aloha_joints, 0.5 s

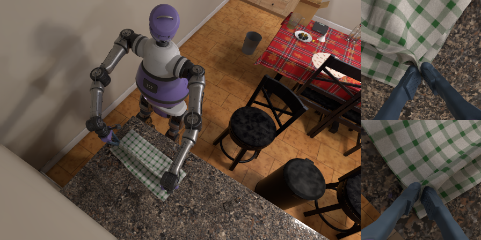R joints 78 -5 -77 38 -84 82 -89, 583 68 56, -19 39 -90, 79 61 10, 3. L joints 87 32 -101 24 99 -89 -149, 626 481 54, -13 1 -99, -62 78 9, 3. Torso joints 295. Camera 927 593 1249, -50 -21 -84, -54 84 11
[1.511, 0.554, -1.758, 0.424, 1.723, -1.561, -2.599, 0.03, 1.358, -0.089, -1.342, 0.657, -1.462, 1.436, -1.558, 0.03, 0.295]

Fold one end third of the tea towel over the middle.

[1.484, 0.684, -1.720, 0.697, 1.651, -1.236, -2.468, 0.05, 1.357, -0.187, -1.334, 0.385, -1.479, 1.344, -1.730, 0.05, 0.295]
